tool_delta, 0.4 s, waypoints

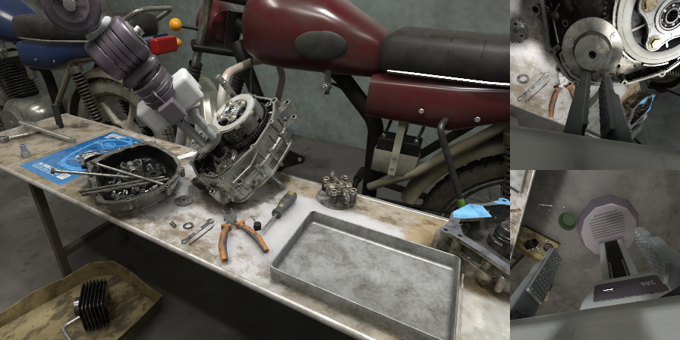R 9 -87 34, 0 100 0, 29 0 -96, 104. L -88 255 596, 54 80 27, 80 -58 12, 13. Camera 406, 0 47 88, 100 0 0

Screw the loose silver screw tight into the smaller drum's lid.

R500500500500500500500 L503506501501500395500
